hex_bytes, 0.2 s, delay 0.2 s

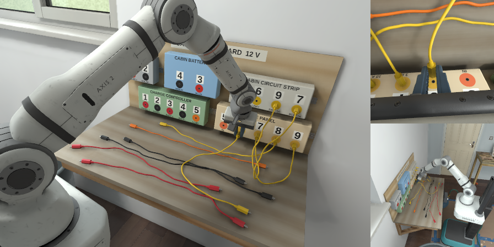R 239 476 817, 17 90 40, -92 0 40, 13. Camera 547, 3 48 88, 100 -6 0

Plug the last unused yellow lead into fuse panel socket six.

7FD7FE80A800800800FFF
